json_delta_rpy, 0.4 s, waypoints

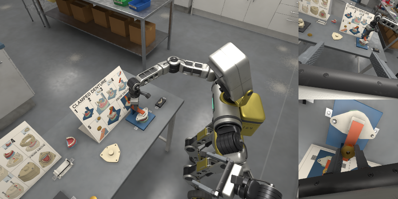R 549 -63 109, 0 0 -100, -14 99 0, 29. L 180 383 388, 83 -42 -37, -42 -90 10, 110. Base. Camera 326 665 1087, 12 -63 -77, -98 -17 -1

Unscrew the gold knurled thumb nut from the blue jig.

{"right": {"position": {"x": -0.2, "y": 1.1, "z": 0.0}, "rotation": {"roll": 0.0, "pitch": 0.0, "yaw": 11.5}, "grip": 0.01}, "left": {"position": {"x": 0.0, "y": 0.1, "z": -0.1}}}
